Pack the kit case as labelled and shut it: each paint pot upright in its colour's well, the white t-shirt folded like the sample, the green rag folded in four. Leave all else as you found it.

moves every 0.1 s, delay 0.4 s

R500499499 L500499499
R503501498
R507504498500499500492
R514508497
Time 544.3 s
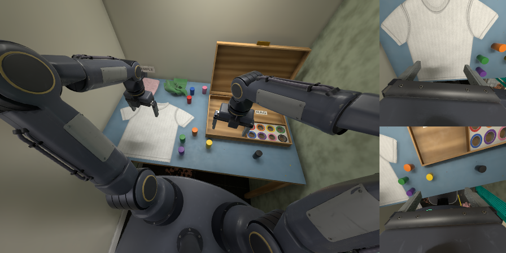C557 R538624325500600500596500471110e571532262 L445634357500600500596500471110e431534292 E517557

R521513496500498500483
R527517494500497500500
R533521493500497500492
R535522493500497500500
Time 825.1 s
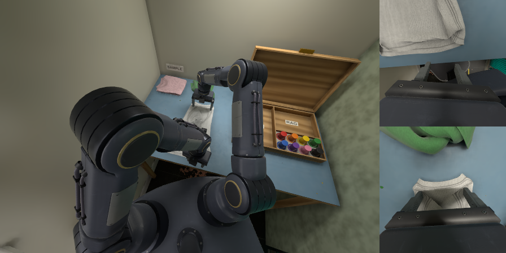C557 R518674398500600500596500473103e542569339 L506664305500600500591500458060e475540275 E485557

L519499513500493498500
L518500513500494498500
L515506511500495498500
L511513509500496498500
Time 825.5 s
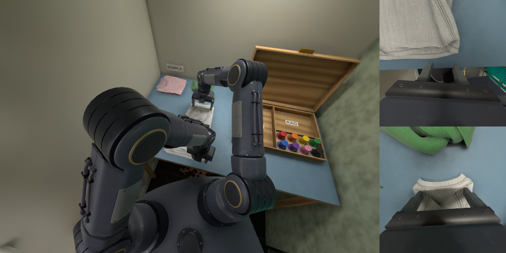C557 R518674398500600500596500473103e542569339 L512664310502600499593498465046e477542276 E485557

L507517505
L503516502500500500497
L500512500500500500497
L499507499500500499492
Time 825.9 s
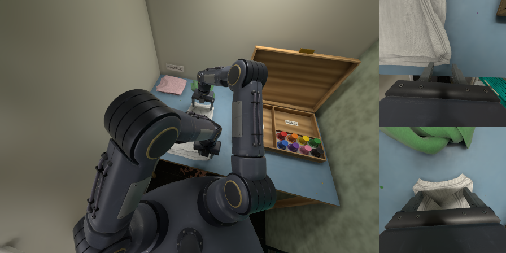C557 R518674398500600500596500473103e542569339 L519666315504600499596496472046e481546280 E485557

L499503499
L499500500500500500492
L498499500
L497499499501500500492
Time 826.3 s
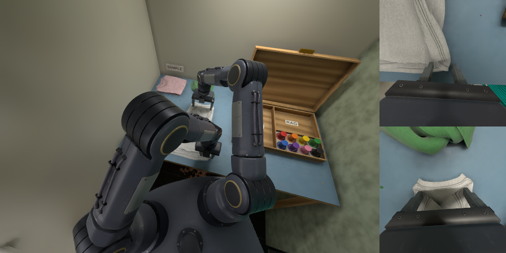C557 R518674398500600500596500473103e541569339 L520672316505600498596495474038e484551284 E485557

Le502499498
L498500500500500500492
L497500500
L497500500500500500494
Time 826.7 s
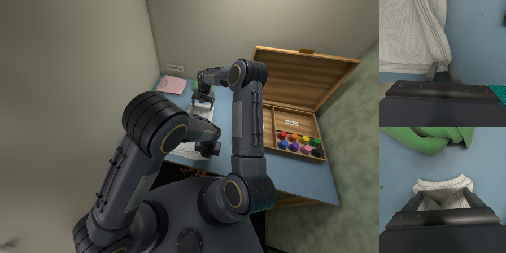C557 R518674398500600500596500473103e542569339 L520672316505600499596495474022e484551284 E485557

L498499499
L498499499500500500497
hold
hold
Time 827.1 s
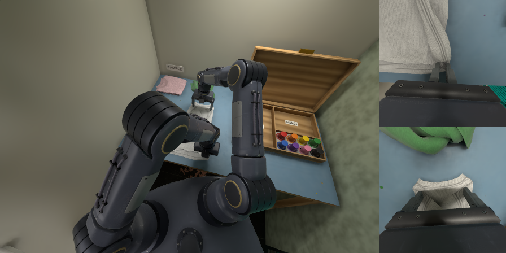C557 R518674398500600500596500473103e542569339 L519673316505600498596495474008e484551284 E485557

hold
L499499499500500500497
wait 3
L500498499
L501496498
L502493496
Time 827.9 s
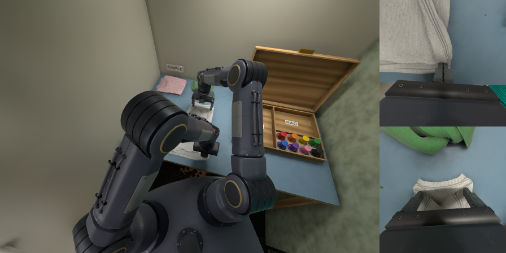C557 R518674398500600500596500473103e542569339 L518673316505600498596495473002e484551284 E485557

L502490494
L500487494
L498485494500500499500
L495485495499500496500
L493486496499500493500
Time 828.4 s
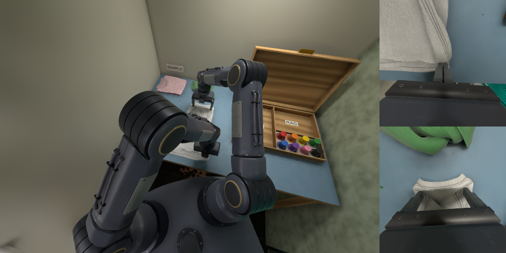C557 R518674398500600500596500473103e542569339 L519671316505600498596495473002e483550283 E485557

L491489498498500493500
L491491498498500494500
L493494499499500496500
L496496498499500498500
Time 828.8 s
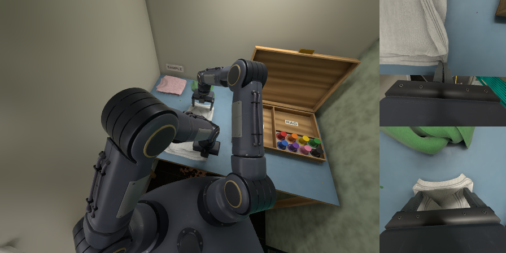C557 R518674398500600500596500473103e541569339 L518665314509600498596491474002e479546280 E485557

L498498499500500499500
L499499499
hold
hold
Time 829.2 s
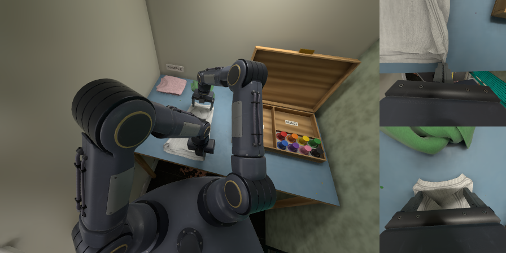C557 R518674398500600500596500473103e542569339 L515662313516599496595483474002e470543282 E485557

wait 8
L498500499500500499500
L496500499499500498500
L492501500499500496500
L489502500499500494500
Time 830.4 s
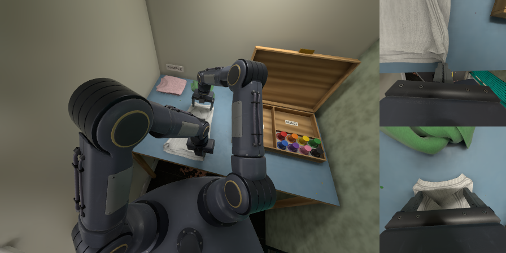C557 R518674398500600500596500473103e542569339 L515661313517599496595483474002e469542282 E485557

L487503500498500492500
L485504500498500492500
L485507500498500493500
L486509500498500493500
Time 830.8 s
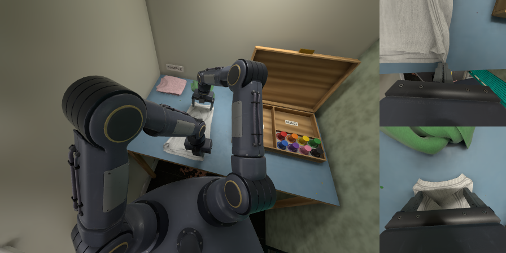C557 R518674398500600500596500473103e542569339 L512662313522597494594478474002e464542285 E485557

L487511501498500494500
L488512501498500494500
L490511500499500495500
L492509500499500496500
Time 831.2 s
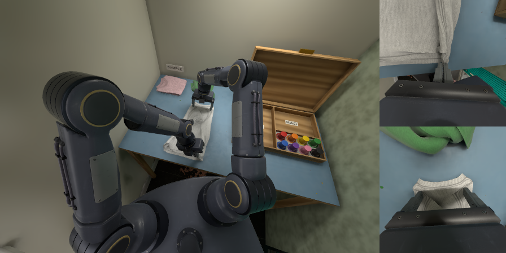C557 R518674398500600500596500473103e542569339 L506665314532594491591467475002e452545292 E485557

L494506500499500497500
L496504500
L498502500500500499500
hold
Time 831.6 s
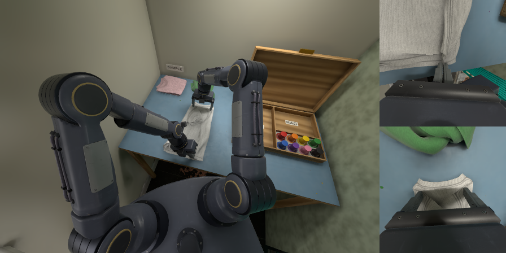C557 R518674398500600500596500473103e542569339 L502670314539591489588460476002e443550298 E485557

hold
L500499499
hold
hold
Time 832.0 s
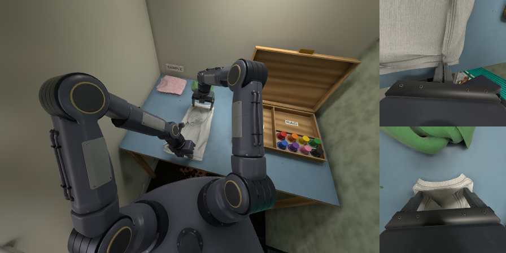C557 R518674398500600500596500473103e542569339 L501671315541591489587458476002e441552300 E485557

L498499499500500500510
L497499500500500500518
L495498501
L494497501500500500514
L494497501
L493497500
L492498501
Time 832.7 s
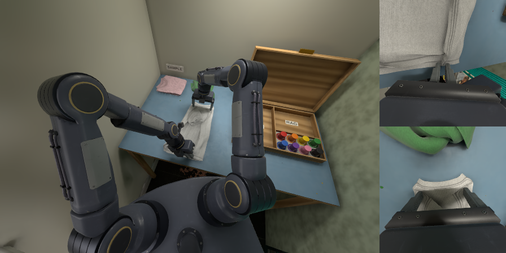C557 R518674398500600500596500473103e542569339 L499671315541591489587458476020e440551299 E485557

L491498502
L486496504501500501500
L481493505501500503508
L477487507502500508500
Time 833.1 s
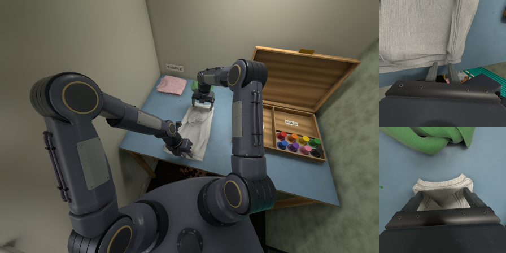C557 R518674398500600500596500473103e542569339 L497670316541591489587458476026e438551299 E485557

L475481509504500513514
L473479510505500516500
L472482511504500516500
L470490512504500514500
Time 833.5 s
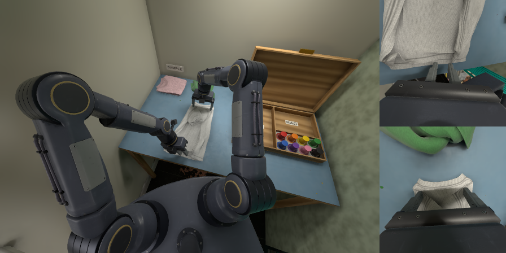C557 R518674398500600500596500473103e542569339 L489667318536593490590463475034e437547294 E485557

L468498513503500512504
L470503512503500510500
L474503510502500509500
L482502507502500506500
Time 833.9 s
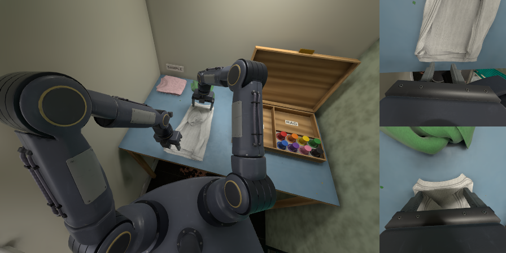C557 R518674398500600500596500473103e542569339 L477660323514599496595485474040e444539285 E485557

L489502504501500504500
L495501501
hold
hold
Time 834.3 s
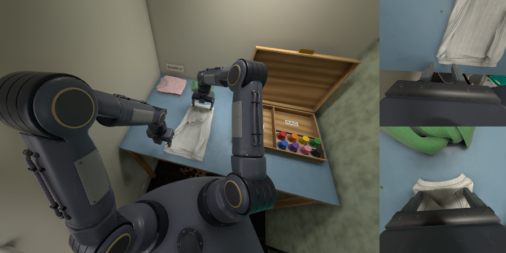C557 R518674398500600500596500473103e542569339 L466661328502600500596498473044e447540285 E485557

L500502499
L499506499501500500495
L498512498
L498516497500500500492
L497518497500500500495
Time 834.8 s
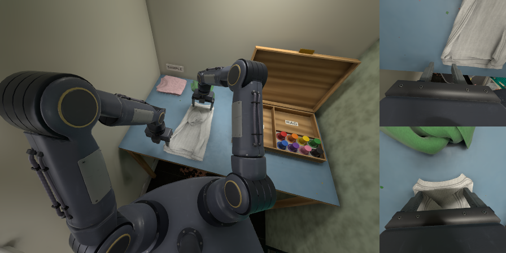C557 R518674398500600500596500473103e542569339 L465661329500600500596500473044e447540285 E485557

L497518497
L498514497
L499508498
hold
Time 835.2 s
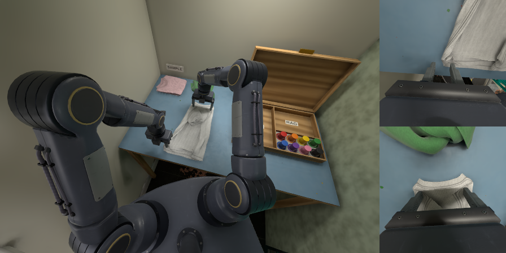C557 R518674398500600500596500473103e542569339 L464666328500600500596500473036e448542288 E485557

hold
L500500499
hold
hold
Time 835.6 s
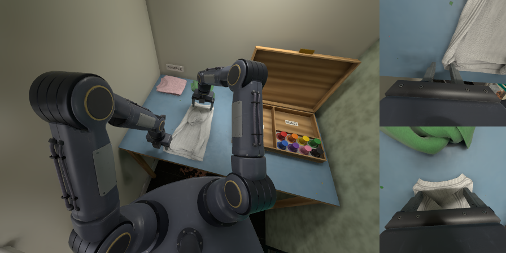C557 R518674398500600500596500473103e542569339 L463672328500600500596500474035e450545292 E485557

hold
L500501499
L500502500
L500502500
L500502499
L500502499
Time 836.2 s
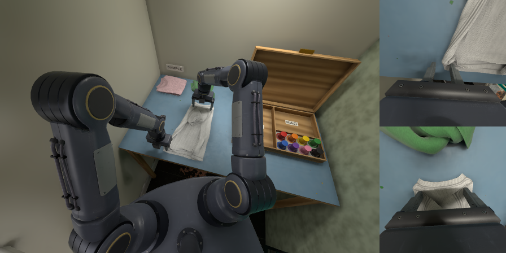C557 R518674398500600500596500473103e542569339 L463673328500600500596500473035e450545292 E485557

L499502499
L499502499
L500502499
L500501499500500500492
